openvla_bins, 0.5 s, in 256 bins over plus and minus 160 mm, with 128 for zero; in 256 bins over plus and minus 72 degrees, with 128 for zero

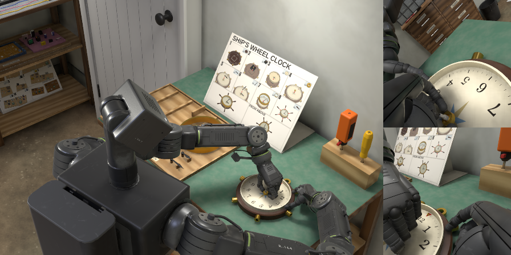R 318 228 1661, -60 39 70, 43 -58 69, 41, tips 16 2 104, 15 75 106, 5 37 61, -8 34 54, -18 33 49. L 243 218 1698, 1 78 63, -56 -52 64, 11, tips 14 -23 90, 14 -56 91, 6 -37 62, -8 -33 54, -18 -33 49. Base. Camera 2054, -1 -78 -63

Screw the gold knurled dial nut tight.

128 128 128 128 128 128 121 128 128 128 128 128 128 128 128 128 128 128 128 128 128 128 126 128 129 128 60 74 34 128 128 128 128 128 129 128 128 128 128 127 129 128 128 129 128 128 128
